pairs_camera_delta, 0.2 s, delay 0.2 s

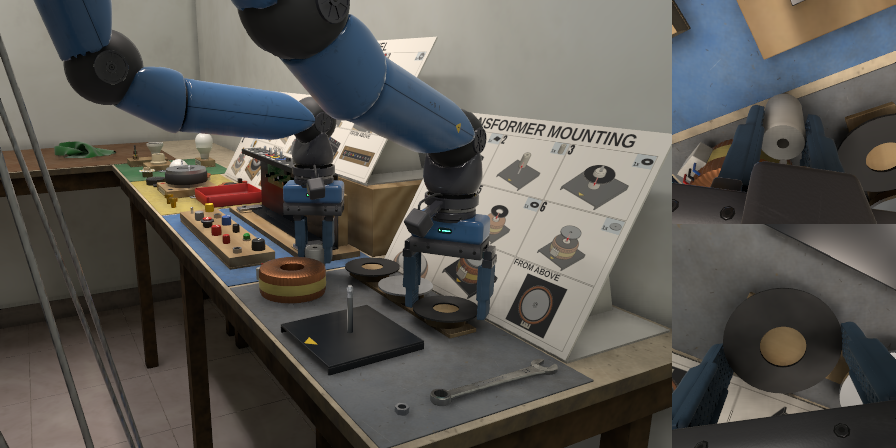R 151 107 833, 0 97 26, -90 -11 43, 89. L -35 51 1030, 1 97 26, 99 2 -11, 33. Base. Camera 350, -1 -97 -26

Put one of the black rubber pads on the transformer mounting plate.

R: position x=-2 y=-1 z=-2 grip=-2 | L: position x=+0 y=+0 z=+0 grip=-5 | base forward=+0 left=+0 turn_left=+0.0
